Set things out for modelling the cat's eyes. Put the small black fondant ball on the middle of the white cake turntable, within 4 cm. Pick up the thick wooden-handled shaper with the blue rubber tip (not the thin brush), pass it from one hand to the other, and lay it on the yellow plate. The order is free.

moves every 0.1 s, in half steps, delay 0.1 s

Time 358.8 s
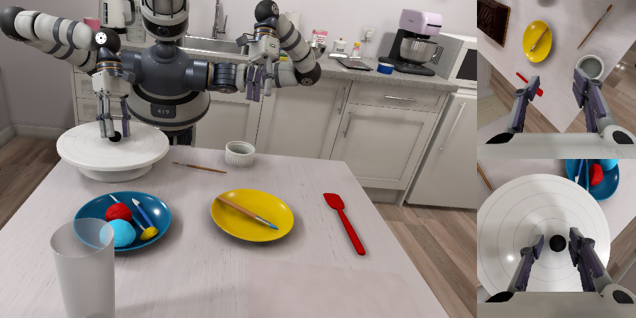C527 R433596456522587456441476423046e355545498 L524566478502584445455550574060e568561537

R491426541e487486517
R482428555500500500511e481500513
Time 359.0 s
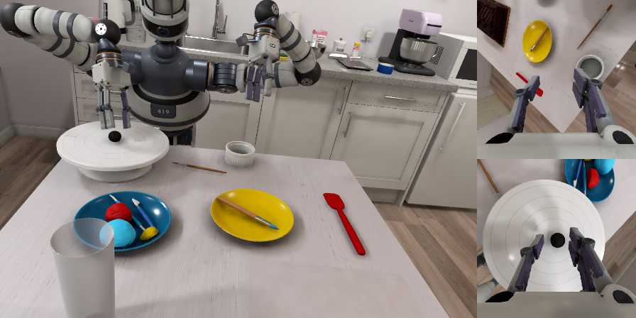C527 R433589458522587456441476423046e355543500 L525566478502584445455550574060e568561537

R474438562e477508512
R474450562500500500514e477504516
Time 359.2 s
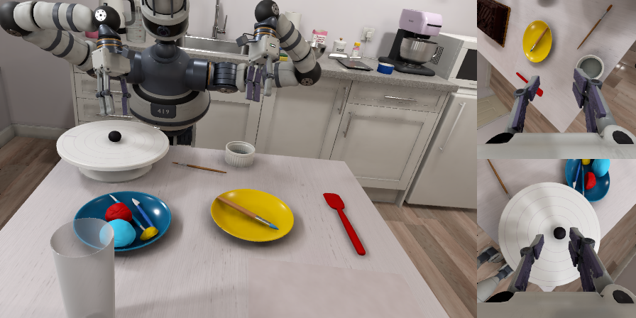C527 R430582464522587455440476423048e353543501 L524566478502584445455550574060e568560537

R478462554e485504511
R481470543e488504507
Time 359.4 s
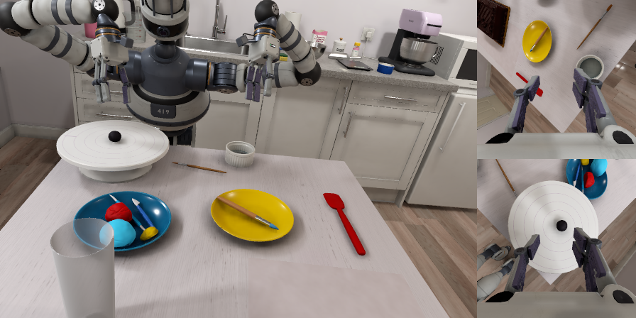C527 R428577470522586455440476423060e350544503 L525566478502584445455549574060e568561537

R488484525e496504500
Re500502498
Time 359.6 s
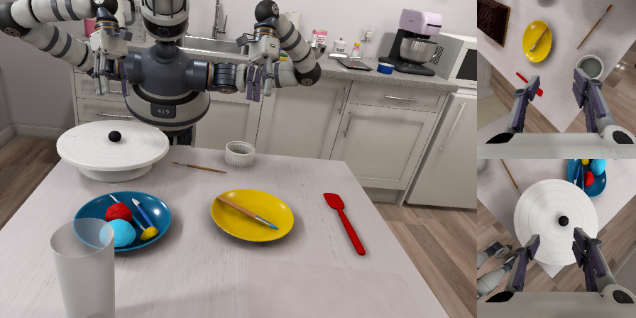C527 R426574474522586455440475424060e349544504 L524565478502584445455550574060e568561537

hold
R500500500
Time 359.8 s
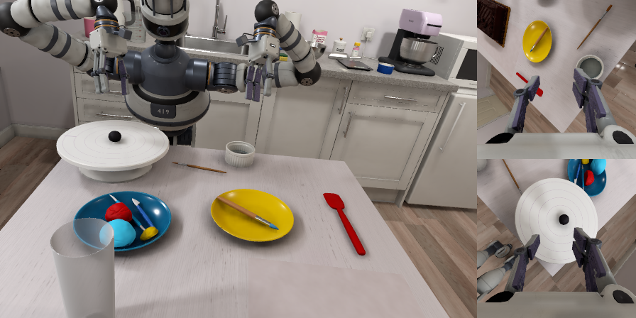C527 R426574475522587455441476423060e349544504 L524565478502584445455550574060e568561537

hold
hold
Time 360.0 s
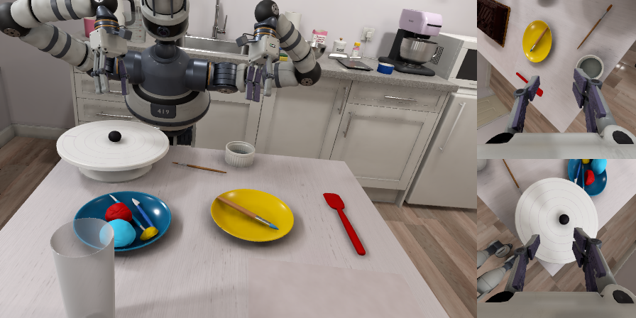C527 R426574475522587455441476423060e349544503 L524566478502584445455550574060e568561537

hold
hold
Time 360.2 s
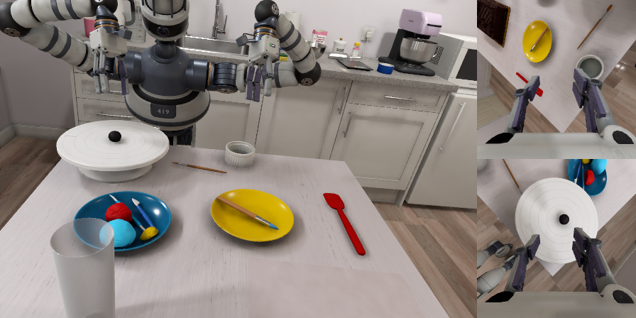C527 R426574475522587455441476423060e349544503 L524566478502584445455550574060e568561537

hold
hold
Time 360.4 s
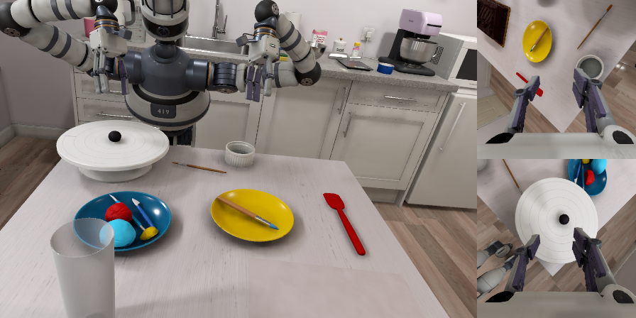C527 R426574475522587455441476423060e349544503 L524566478502584445455550574060e568561537

hold
hold
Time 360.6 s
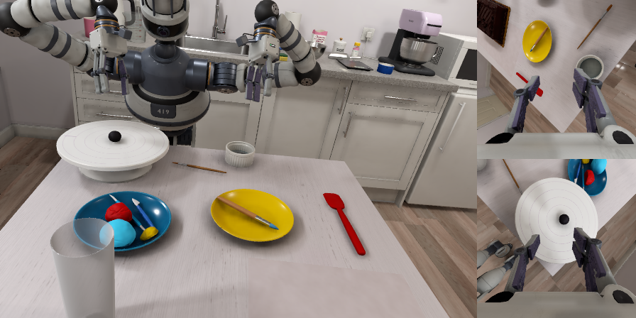C527 R426574475522587455441476423060e349544503 L524566478502584445455550574060e568561537

done
